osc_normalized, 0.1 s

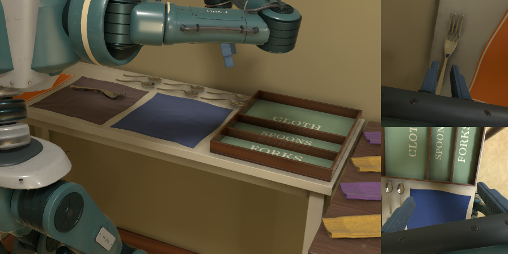R 418 -306 213, 0 -27 -96, -94 -34 10, 110. L 598 441 57, 24 0 -97, -97 -2 -24, 22. Base. Camera -829 -823 719, 79 40 -46, 45 -89 1

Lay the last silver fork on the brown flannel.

[0.000, 0.000, 0.000, 0.000, 0.000, 0.000, -1.00, 0.004, 0.009, -0.030, 0.000, 0.000, 0.000, 0.60, 0.000, 0.000, 0.000]
